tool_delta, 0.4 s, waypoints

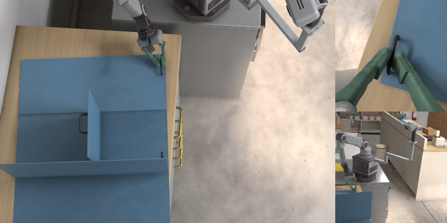R -87 1889 784, 32 80 -52, -94 35 -4, 5. Camera 1925, -3 95 30, 100 3 0

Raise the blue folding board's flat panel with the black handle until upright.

R543478463483497497497
